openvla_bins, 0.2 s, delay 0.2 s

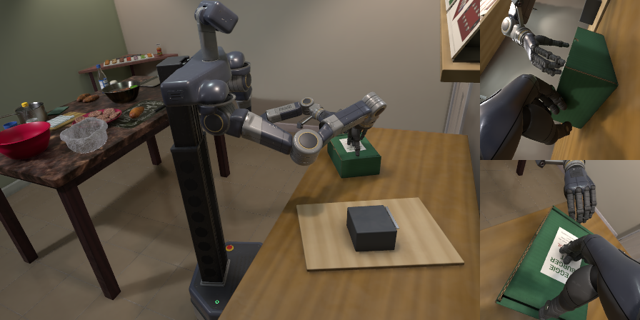R 454 -51 1341, 5 90 43, 4 -43 90, 87, tips 15 -8 124, 21 101 126, 5 85 125, -13 102 122, -28 100 104. L 466 -112 1528, 72 69 -5, 5 2 100, 20, tips 15 -29 125, 21 -63 125, 4 -64 126, -12 -65 121, -28 -67 109. Base. Camera 752, -11 -87 -48

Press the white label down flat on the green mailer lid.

128 122 140 128 128 128 255 128 128 128 128 128 128 128 133 126 128 128 128 128 128 128 128 128 128 128 128 128 57 128 128 128 129 127 128 129 128 128 128 128 128 128 128 128 128 128 128
